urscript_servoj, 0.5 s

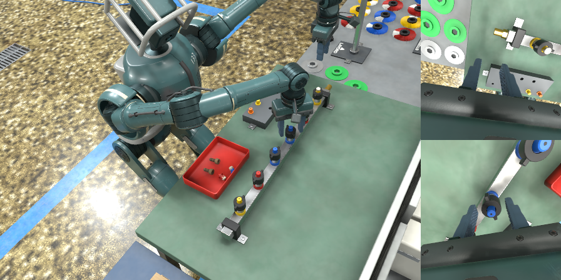R joints 118 1 -110 67 -57 85 -76, 495 35 100, 1 0 -100, -70 -71 0, 50. L joints 132 56 -114 89 -68 103 -149, 454 347 167, 0 0 -100, 1 -100 0, 34. Torso joints 247. Base. Camera 829 -722 986, -44 50 -74, 82 56 -11
servoj([2.0592, 0.0121, -1.9154, 1.1616, -0.9973, 1.4895, -1.3210]) # right
rq_move(138) # right
servoj([2.3086, 0.9845, -1.9858, 1.5523, -1.1859, 1.7974, -2.5998]) # left
rq_move(176) # left
set_torso([0.247])
set_base([0.000, 0.000, 0.0000])

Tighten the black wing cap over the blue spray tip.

servoj([2.0595, 0.0122, -1.9145, 1.1619, -0.9981, 1.4903, -1.3243]) # right
rq_move(245) # right
set_base([0.000, 0.000, -0.0001])
